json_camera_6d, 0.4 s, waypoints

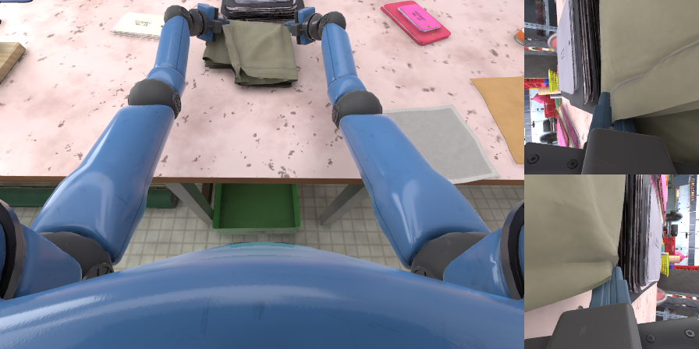R 98 -538 778, -46 -52 72, -21 -72 -66, 3. L -136 -543 776, 46 -49 74, -23 74 63, 7. Base. Head 0 64. Camera 527, 0 -43 -90
{"right": {"position": [0.098, -0.538, 0.778], "rotation": [-0.862, 0.456, -0.222, -0.212, -0.722, -0.659], "gripper": 0.003}, "left": {"position": [-0.136, -0.543, 0.776], "rotation": [0.859, 0.461, -0.223, -0.234, 0.741, 0.630], "gripper": 0.007}, "base": [0.000, 0.000, 0.000], "head": [0.000, 1.121]}

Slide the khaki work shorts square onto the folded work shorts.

{"right": {"position": [0.099, -0.545, 0.781], "rotation": [-0.871, 0.443, -0.215, -0.206, -0.725, -0.657], "gripper": 0.000}, "left": {"position": [-0.138, -0.552, 0.782], "rotation": [0.899, 0.394, -0.189, -0.199, 0.753, 0.627], "gripper": 0.000}, "base": [0.000, 0.000, 0.000], "head": [0.000, 1.120]}
